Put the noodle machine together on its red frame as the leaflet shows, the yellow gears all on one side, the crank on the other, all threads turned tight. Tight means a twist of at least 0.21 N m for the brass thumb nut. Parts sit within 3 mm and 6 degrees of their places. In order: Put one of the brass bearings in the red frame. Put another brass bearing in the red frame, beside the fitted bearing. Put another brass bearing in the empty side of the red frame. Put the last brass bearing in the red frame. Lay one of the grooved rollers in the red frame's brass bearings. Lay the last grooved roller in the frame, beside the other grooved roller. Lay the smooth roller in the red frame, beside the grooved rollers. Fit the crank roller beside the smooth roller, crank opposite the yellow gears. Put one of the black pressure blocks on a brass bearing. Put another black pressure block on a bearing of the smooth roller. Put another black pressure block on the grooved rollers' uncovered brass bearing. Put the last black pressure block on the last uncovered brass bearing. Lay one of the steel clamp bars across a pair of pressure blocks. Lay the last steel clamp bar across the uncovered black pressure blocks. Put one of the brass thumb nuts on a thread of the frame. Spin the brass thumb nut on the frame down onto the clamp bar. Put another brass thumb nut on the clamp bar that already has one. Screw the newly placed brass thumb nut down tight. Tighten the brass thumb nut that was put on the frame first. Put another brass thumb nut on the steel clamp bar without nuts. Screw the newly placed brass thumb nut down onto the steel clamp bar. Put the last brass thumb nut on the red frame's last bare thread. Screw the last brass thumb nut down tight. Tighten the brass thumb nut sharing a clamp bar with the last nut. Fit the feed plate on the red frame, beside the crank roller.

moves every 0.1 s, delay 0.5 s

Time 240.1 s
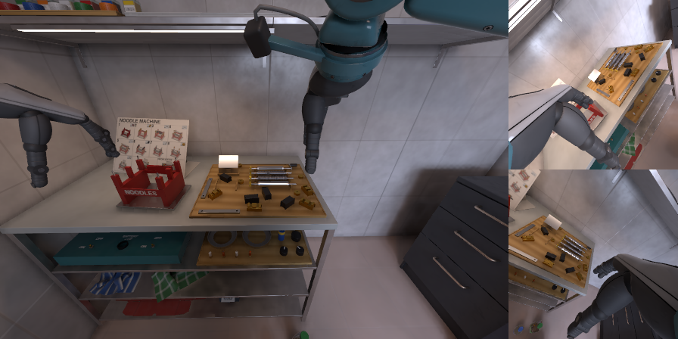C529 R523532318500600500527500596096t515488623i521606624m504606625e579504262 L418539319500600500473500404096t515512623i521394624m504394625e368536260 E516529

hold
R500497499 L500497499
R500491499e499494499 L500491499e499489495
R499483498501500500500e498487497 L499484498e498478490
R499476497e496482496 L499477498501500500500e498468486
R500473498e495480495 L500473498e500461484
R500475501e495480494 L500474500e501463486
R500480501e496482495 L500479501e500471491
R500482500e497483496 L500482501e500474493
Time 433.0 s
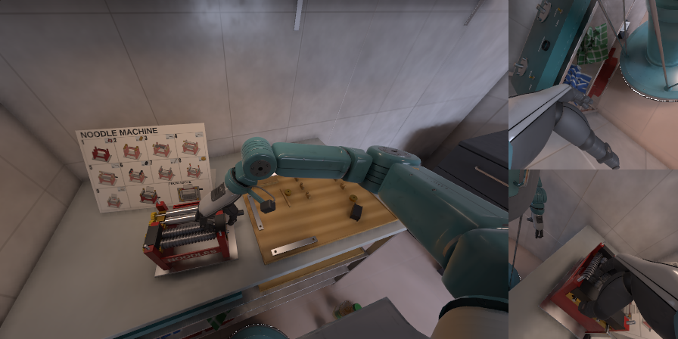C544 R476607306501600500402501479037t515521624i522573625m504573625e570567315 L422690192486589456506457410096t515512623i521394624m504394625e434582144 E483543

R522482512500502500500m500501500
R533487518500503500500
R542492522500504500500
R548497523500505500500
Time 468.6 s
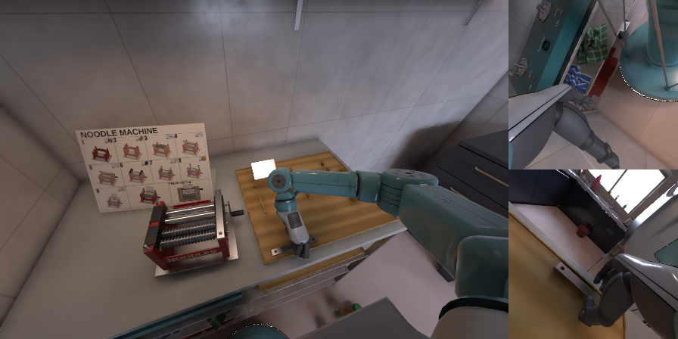C544 R530639304502600492529492405017t517524606i517569607m507543574e581577308 L422690192486589456506457410096t515512623i521394624m504394625e434582144 E483543

R496502514505500501500i500497499m500500497
R496502512505500502500t500499501i500501501m500500501
R498502508
R499502503
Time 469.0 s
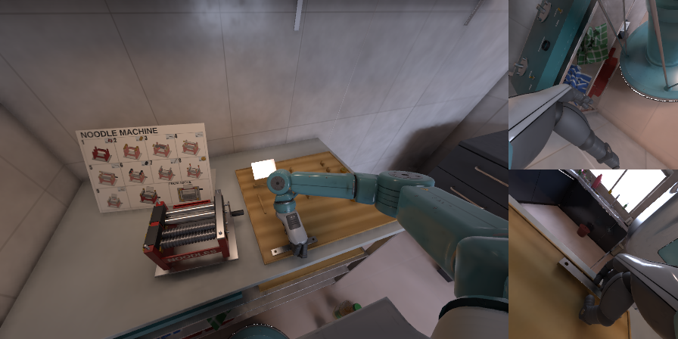C544 R530641306502600493529492405014t517526606i517568608m507543574e580578308 L422690192486589456506457410096t515512623i521394624m504394625e434582144 E483543

hold
R500502500
Rt500503500
Rt501505500
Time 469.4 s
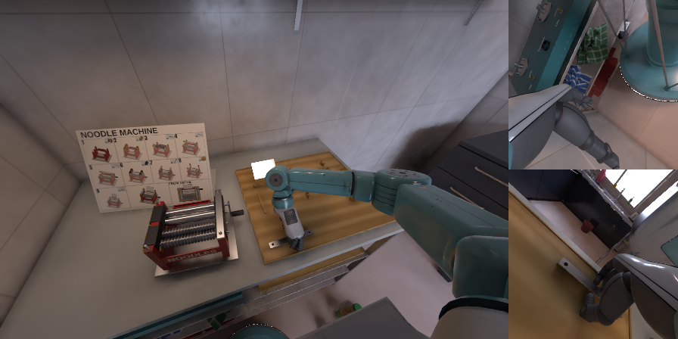C544 R528642311500600500529500404011t518529606i518566607m507543572e579577309 L422690192486589456506457410096t515512623i521394624m504394625e434583144 E483543

hold
hold
Rt500501500
Rt500501500
Rt500501500
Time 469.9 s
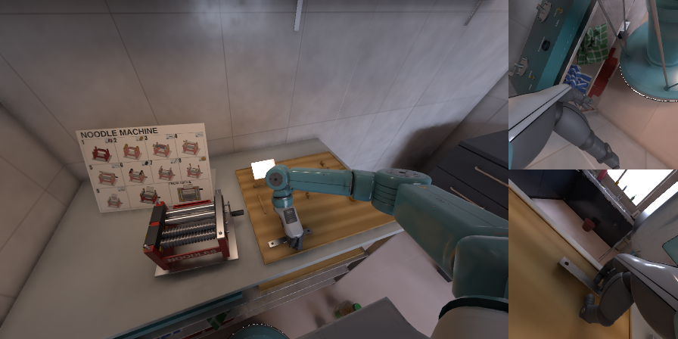C544 R528642312500600501530501404012t517528607i517568607m507543574e579577309 L422690192486589456506457410096t515512623i521394624m504394625e434583144 E483543

Rt500502500
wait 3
Rt500501500
hold
Rt500498499i500498500
Rt500501498i500495499m500500498
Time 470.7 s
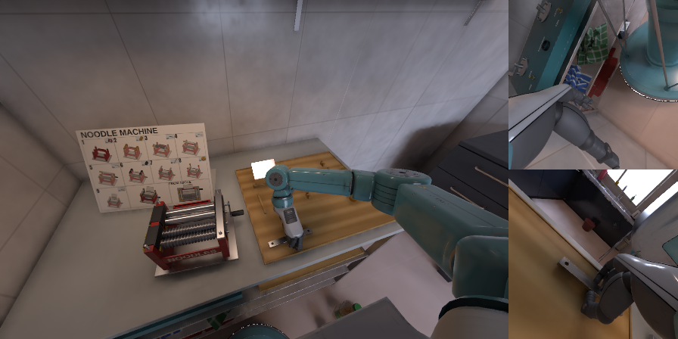C544 R528642312500600501529501404007t518533607i517568607m507543574e579577309 L422690192486589456506457410096t515512623i521394624m504394625e434583144 E483543

Rt500505496i501492497m500500497
Rm500500497
Rt501506498i501494498m500500497
Rm500500497
R500499500m500500497
R500497500i501493498m500500497e501495502
R500491500t500507497m500500497
R500485500
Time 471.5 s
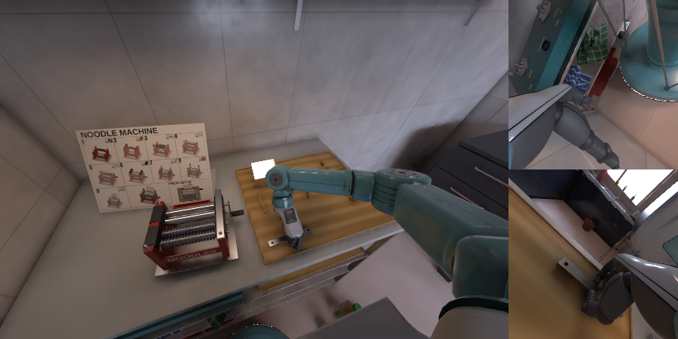C544 R528642312500600501529501404004t518535605i518564606m507543572e579577309 L422690192486589456506457410096t515512623i521394624m504394625e434583144 E483543

R500485500i501492496m500500497
R500487500
hold
R500497500m500501499
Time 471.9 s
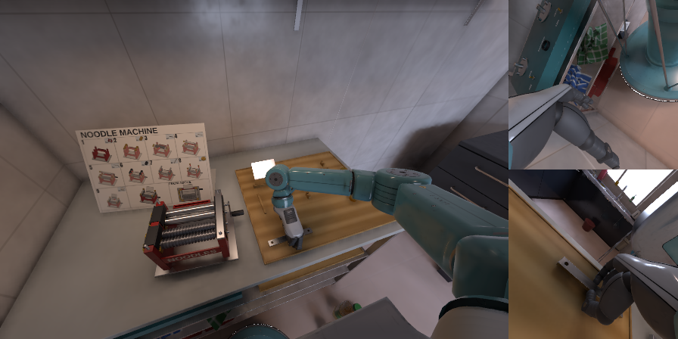C544 R528642312500600501530501404004t518535606i518564607m507543568e579577309 L422690192486589456506457410096t515512623i521394624m504394625e434582144 E483544

hold
hold
hold
R498496501500502500500
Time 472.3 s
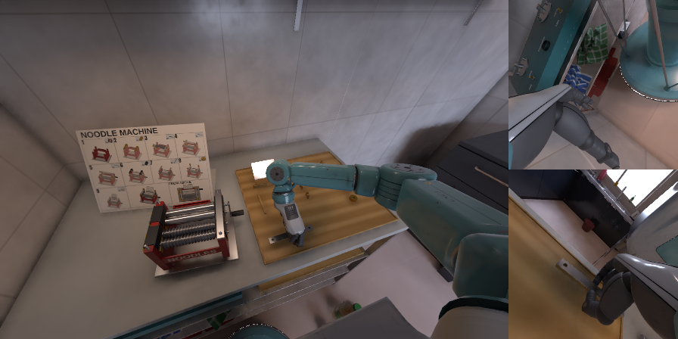C544 R528636312500600501529501404004t518535606i518564607m507543564e580574310 L422690192486589456506457410096t515512623i521394624m504394625e434583144 E483543

R495491502500504500500
R489482506501508500500
R482475509501514500500
R474468513502521499500
R467464515502525499500
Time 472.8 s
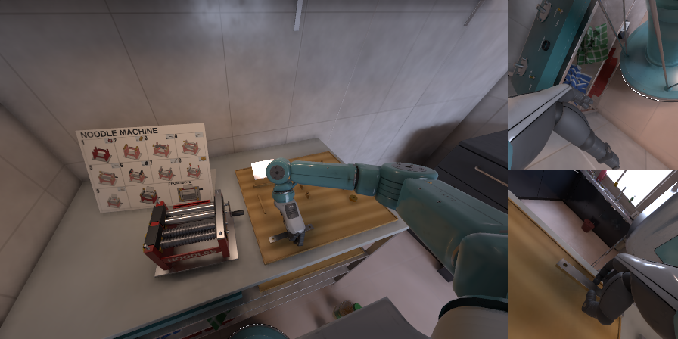C544 R528635312500600501529501404004t518535606i518564607m507544563e580574310 L422690192486589456506457410096t515512623i521394624m504394625e434583144 E483543

R464461515502527500500
R463461514502527500500
R462461512502526499500e482482510
R461462510501526499500e481481509
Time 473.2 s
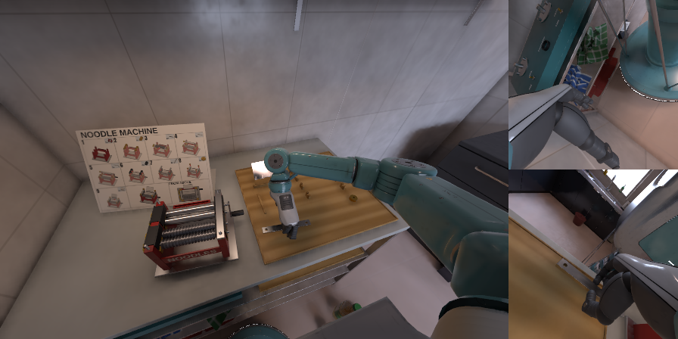C544 R522627315500600502513502401004t518535606i518564607m507544563e579572311 L422690192486589456506457410096t515512623i521394624m504394625e434583144 E483543

R460467508501526499500e480484507
R457474506501526499500
R453483503502527499500
R450490500502528498500
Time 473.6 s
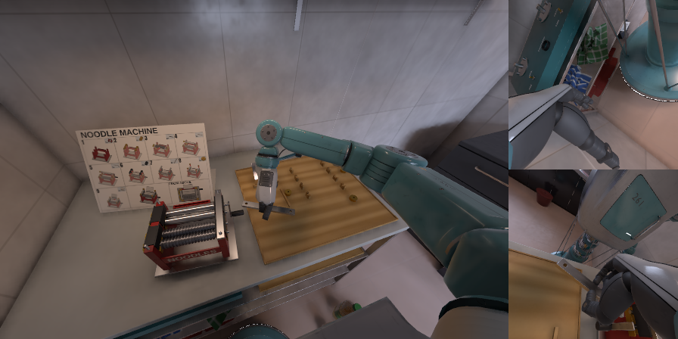C544 R506610322503600504474505404004t518535606i518564607m507544563e572567315 L422690192486589456506457410096t515512623i521394624m504394625e434583144 E483543

R448495496501527498500
R446498493501525499500
R446499488501523499500e466493498
R447500484501521499500e465492496
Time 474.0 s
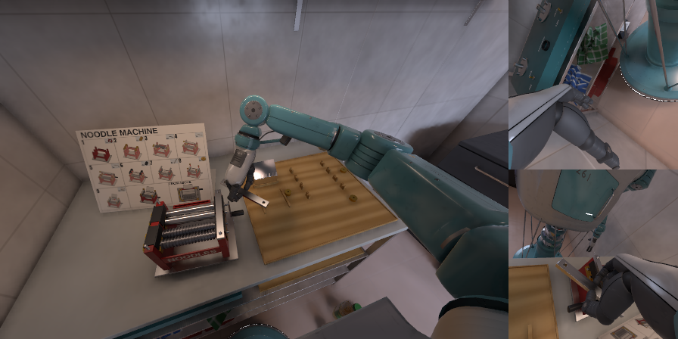C544 R491599325506600504444507418004t518535606i518564607m507544563e562560319 L422691192486589456506457410096t515512623i521394624m504394625e434583144 E483543

R449500480501518499500e463493493
R450500476501516500500e462494490
R454501475501513500500
R460504475501510500500e467492488
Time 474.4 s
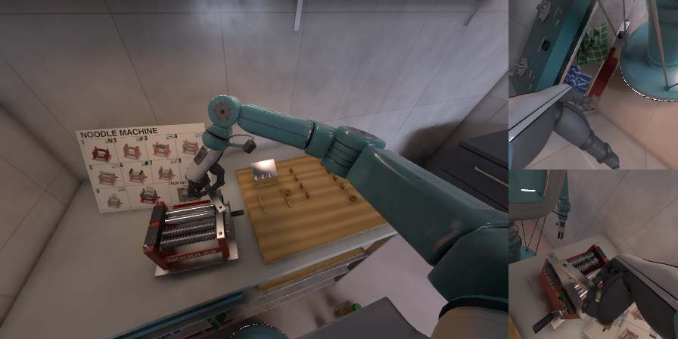C544 R466595322511599502414511450004t518535606i518564607m507544563e549558319 L422690192486589456506456410096t515512623i521394624m504394625e434583144 E483543

R470509480501507500500e475491490
R480511487500504500500e483492493
R490510493e492495496
R497507497e498497499
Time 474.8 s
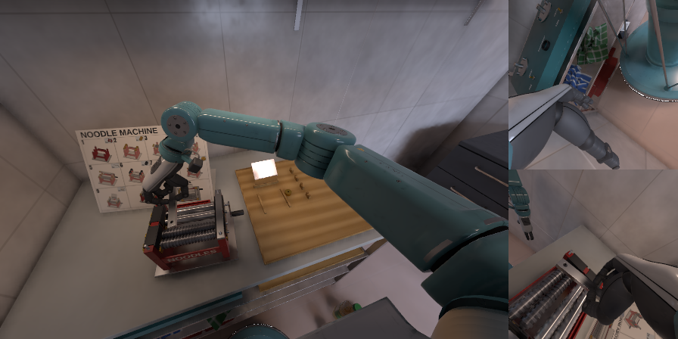C544 R444595313513599499404513474004t518535606i518564607m507544563e532554316 L422690192486589456506456410096t515512623i521394624m504394625e434583144 E483543

R500504499
hold
hold
hold
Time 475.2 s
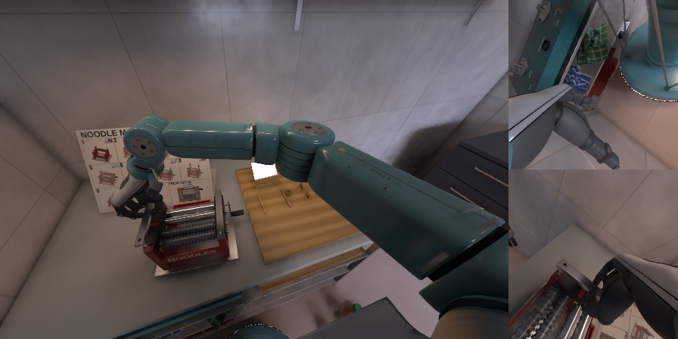C544 R433599306514599498402514483004t518535606i518564607m507544563e521551311 L422690192486589456506457410096t515512623i521394624m504394625e434582144 E483544

R501499501501501503500
R501500501501501505500
R501505501
R501509500
R500508500
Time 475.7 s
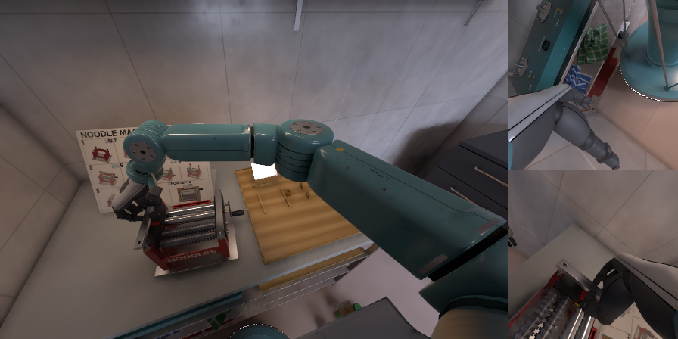C544 R432600305514599498402513482004t518535606i518564607m507544563e520550311 L422691192486589456506457410096t515512623i521394624m504394625e434583144 E483543

R500505500
hold
R502502500
hold
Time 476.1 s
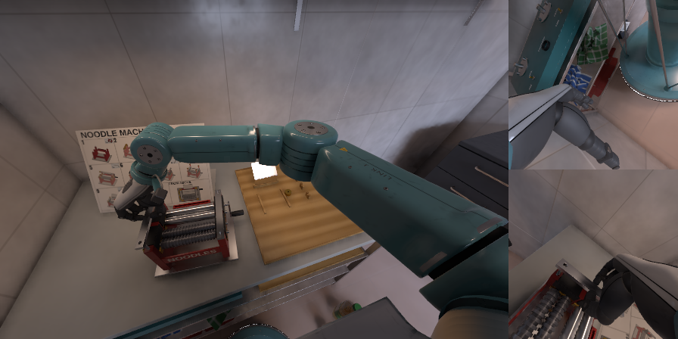C544 R432601306509600499402509483004t518535606i518564607m507544563e522551312 L422690192486589456506457410096t515512623i521394624m504394625e434583144 E483543

R503502501
R503502501
R502500501500500501500
R501501500499500503500
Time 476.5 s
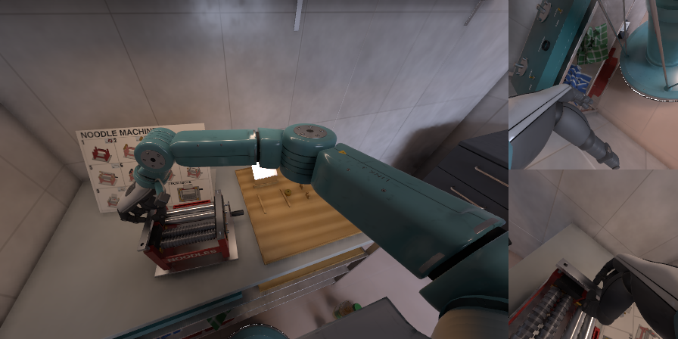C544 R432603306509600499402509483004t518535606i518564607m507544563e523553312 L422691192486589456506457410096t515512623i521394624m504394625e434583144 E483543

R500501500499500506500
R500501500498500508500
R500501500498500508500
R500501500499500505500
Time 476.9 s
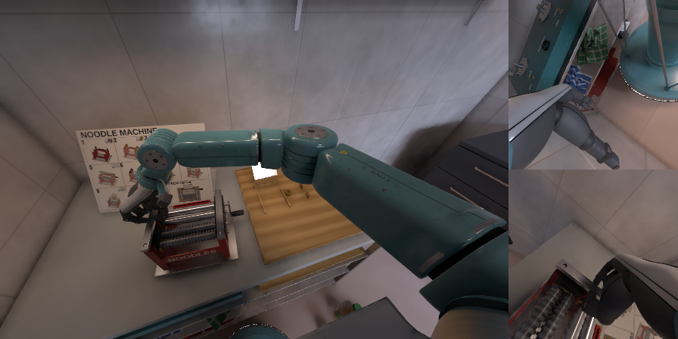C544 R433604306509600499402509483004t518535606i518564607m507544563e524553312 L422691192486589456506457410096t515512623i521394624m504394625e434583144 E483543

R499500500
hold
hold
hold
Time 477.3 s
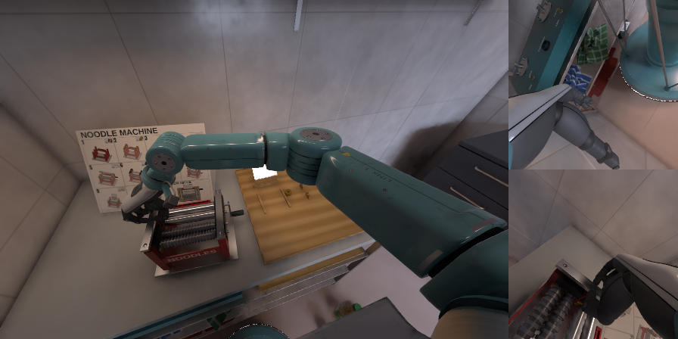C544 R433605306502600497401501483004t518535606i518564607m507544563e527556314 L422691192486589456506457410096t515512623i521394624m504394625e434583144 E483543

R500503500
R500506500
R500506500
R500505500
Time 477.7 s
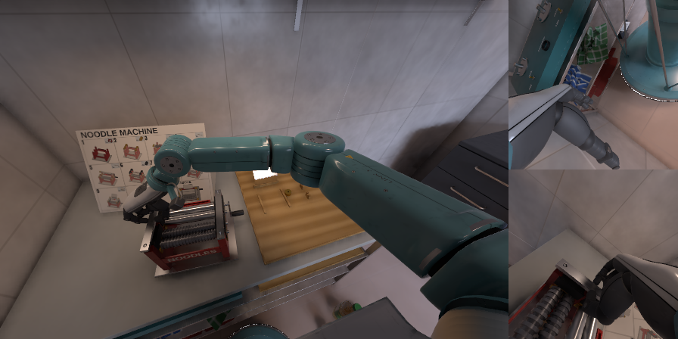C544 R433605306497600496401497483004t518535606i518564607m507544563e529558314 L422691192486589456506457410096t515512623i521394624m504394625e434583144 E483543

hold
hold
hold
hold
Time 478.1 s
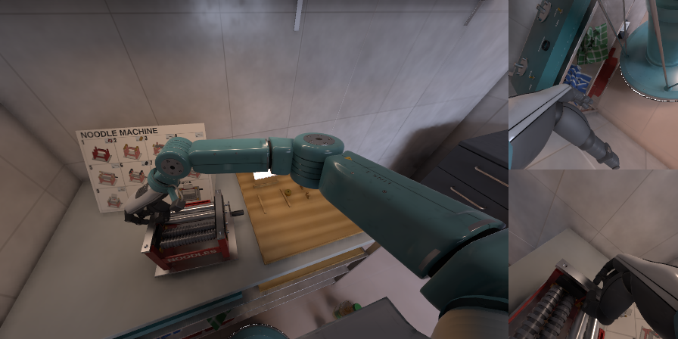C544 R433607306497600496401497483004t518535606i518564607m507544563e529558314 L422691192486589456506457410096t515512623i521394624m504394625e434583144 E483543

R500501500t501505497i501494497m500501499
Rt500502499i500498499m500501500
Rt500499500i500501500m500499500
Rt500499500m500499501
Rt500497501i500502500
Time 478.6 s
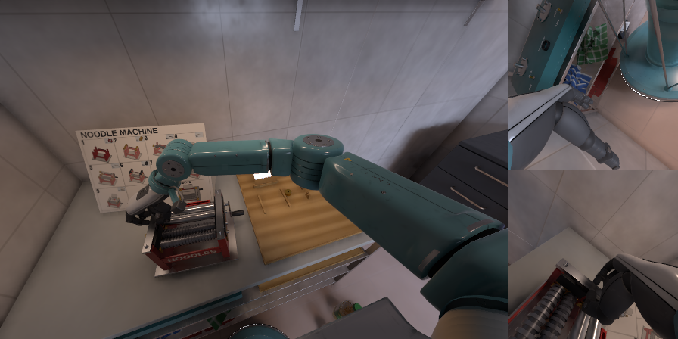C544 R433608306497600496401497483004t518535606i518564607m507544563e529559314 L422691192486589456506457410096t515512623i521394624m504394625e434583144 E483543

Rt500497502i500503500
Rt500495502i500504500
Ri500502500
Rt500495501
Ri500499500
hold
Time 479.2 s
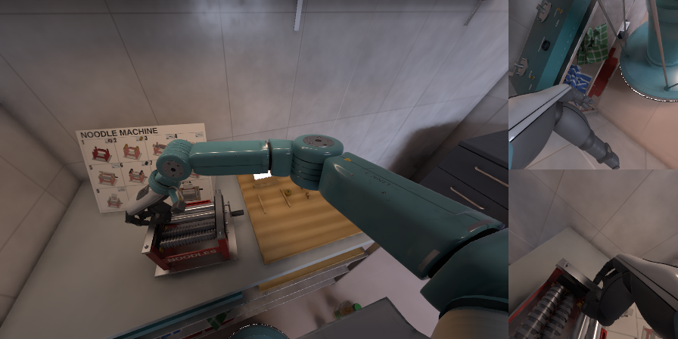C544 R432608306497600496401497483007t518533606i518566607m507544564e529559314 L422691192486589456506457410096t515512623i521394624m504394625e434583144 E483543

R501498500t499498500
R500495500t499498499m500500501
R500489500t500498499m500499505
R500485500m500500506e501490502
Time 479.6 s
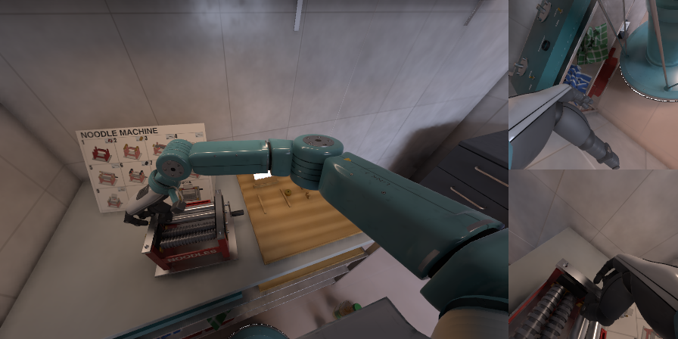C544 R432608306497600496401497483011t517530606i518569607m507544564e529559314 L422691192486589456506457410096t515512623i521394624m504394625e434583144 E483543

R500485501m500500506e501490502
R500490501m500500505e500491502
R500495500m500500504e501496501
R500498500
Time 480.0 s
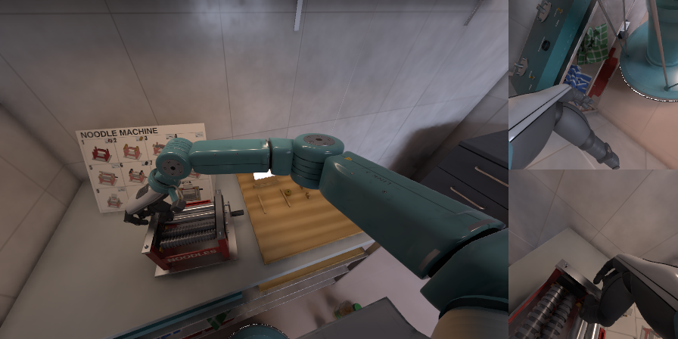C544 R433606306497600496401497483014t517527606i518568607m507544564e529559314 L422691192486589456506457410096t515512623i521394624m504394625e434583144 E483543

hold
hold
Rt500499501i499501501
Rt500497504i499504506m499500505
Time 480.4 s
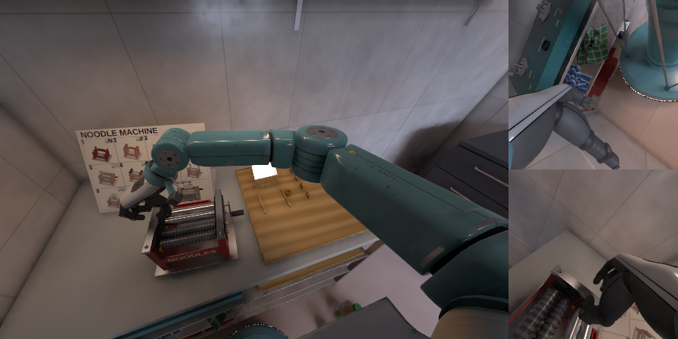C544 R433601306497600496401497483015t517526606i518568607m507543572e529555315 L422690192486589456506457410096t515512623i521394624m504394625e434582144 E483544

Rt501488514i500516515m499502521
Rt501476517i504528516m498522542
Rt500470512i504527509m500555544
Rt498476504i505516502m501553527
Rt497487499i504506500m502536508
Rt498494498i503504499m501517499
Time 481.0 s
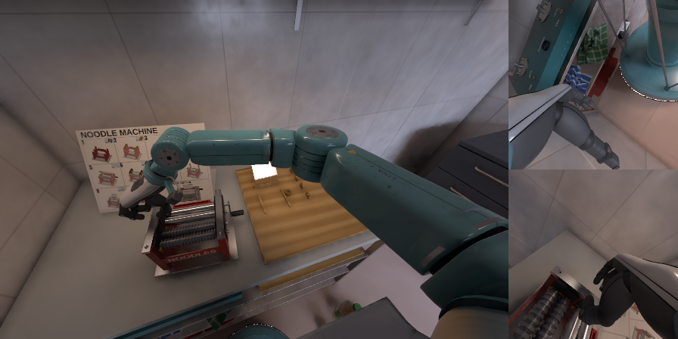C544 R433601306497600496401497483017t517525607i517570610m506543575e529555315 L422690192486589456506457410096t515512623i521394624m504394625e434582144 E483543

hold
hold
hold
hold
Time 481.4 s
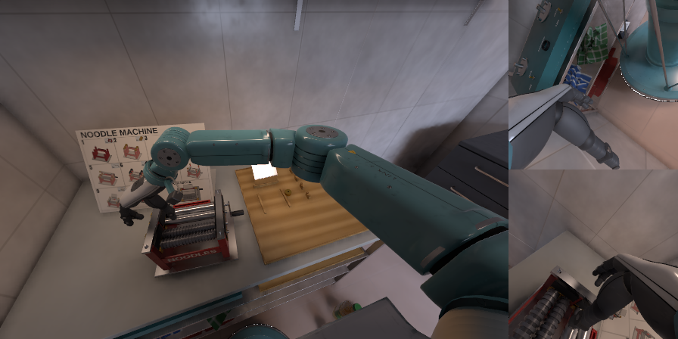C544 R433601306497600496401497483087t517493625i521602625m505589626e529555315 L422690192486589456506457410096t515512623i521394624m504394625e434582144 E483543

hold
hold
hold
hold
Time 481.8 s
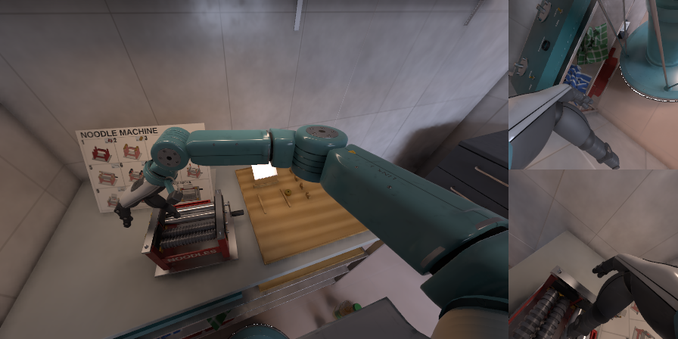C544 R433601306497600496401497483096t515488623i523605625m506606625e529555315 L422690192486589456506457410096t515512623i521394624m504394625e434582144 E483543

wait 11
R502497501t500506502i500498501m500497501
R505494502500501500500t500514502i500492501m500492501
R513491506500503500500t500517501i500488500m500487500
R523490512500505500500i500489500m500489500
R534491518500507500500t500510500i500490500m500489500
R543493522500509500500t500512500i500488500m500488500
R548495524500511500500t500513500i500489500m500488500e549494508
R549497525500513499500t500505500i500489500m500488500e550493504
R549498525500515499500t500503500i500495500m500495500e549494500
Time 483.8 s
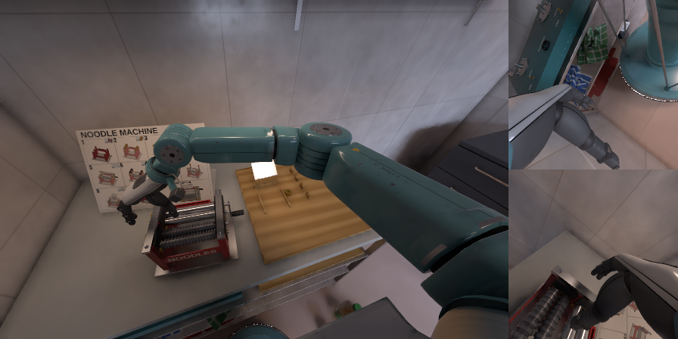C544 R434599307497600496401497484087t515497625i523598626m506600626e532553316 L422690192486589456506457410096t515512623i521394624m504394625e434582144 E483543

R549498524500517499500t500502500i500496500m500495500
R548501524500518499500t500499500i500499500m500499500
R548504525500520499500t500503499i500496499m500497499
R548508525500521499500t500501500i501499500m500499500
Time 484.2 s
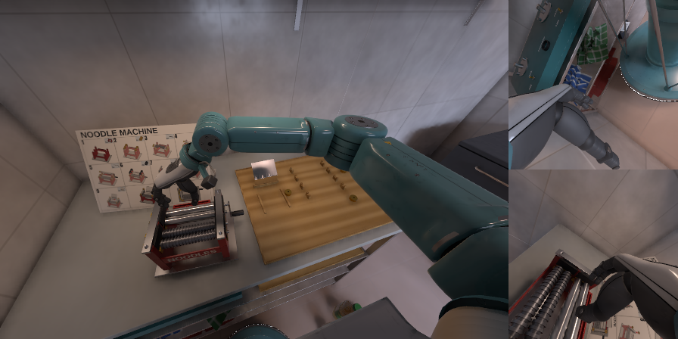C544 R453595316496600497400496498052t515515624i523581626m506583626e550551320 L422690192486589456506457410096t515512623i521394624m504394625e434582144 E483543

R547511524500522499500t500504500i500498500m500497500
R547515523500524498500t500509499i500496500m500495499
R546516523501526498500t499500500i500501500m500501500e532503485
R546516523500527499500t500497500e526500486
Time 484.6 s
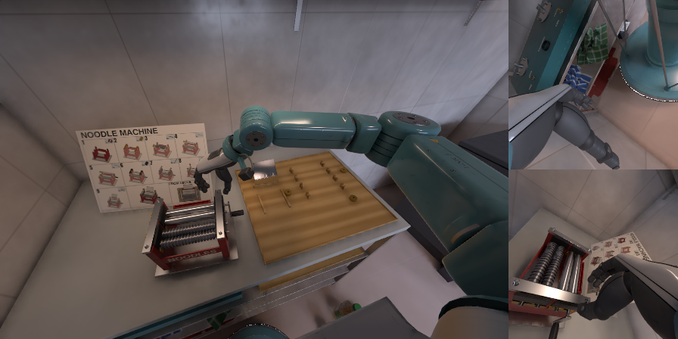C544 R471595326496600498402497520043t515518624i523576626m506576626e571550319 L422691192486589456506457410096t515512623i521394624m504394625e434583145 E483543

R545516523500527499500
R543515522500528499500
R541515521500528498500
R539515520500527498500
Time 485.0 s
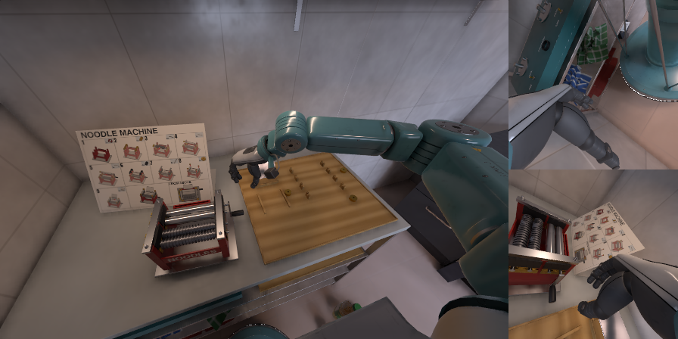C544 R494600338497600499416498554035t515522624i524572625m506572625e588552313 L422691192486589456506457410096t515512623i521394624m504394625e434583144 E483543

R536516519500526499500
R529519516500522499500
R522522511500517499500
R513524506500510499500
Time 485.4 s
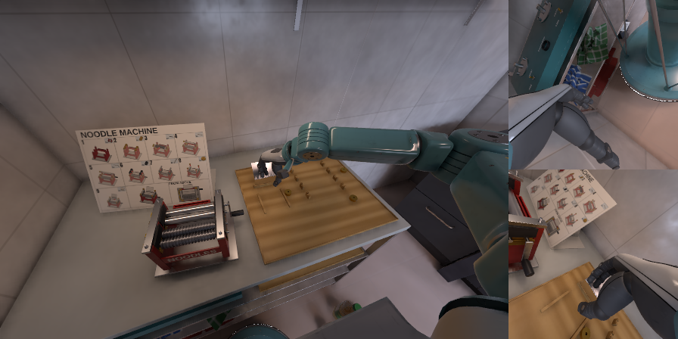C544 R514606347498600500444499583040t515519624i524574625m506575625e599553307 L422690192486589456506457410096t515512623i521394624m504394625e434582144 E483543

R506522503
R501516501500501500500
R500510500
R499505500
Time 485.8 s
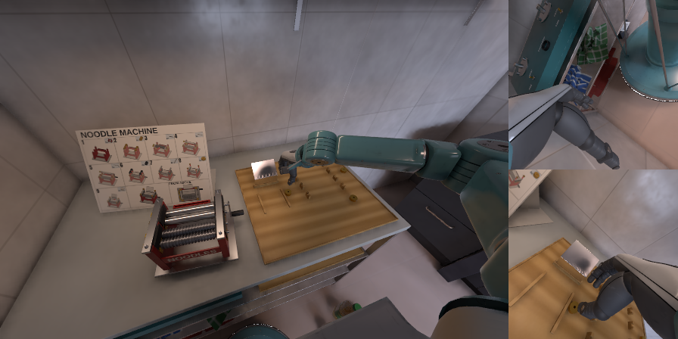C544 R529613355500600500479500598041t515519624i524575625m506575625e602556304 L422690192486589456506457410096t515512623i521394624m504394625e434582144 E483543

hold
hold
hold
R501504500e499498501
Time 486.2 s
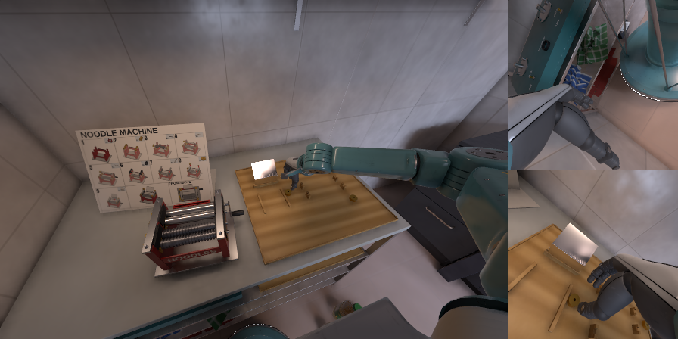C544 R533622357500600500488500599041t515519624i524575625m506575625e602559303 L422690192486589456506457410096t515512623i521394624m504394625e434582144 E483543

R501509499
R501516499501500500500
R501522499
R501522500
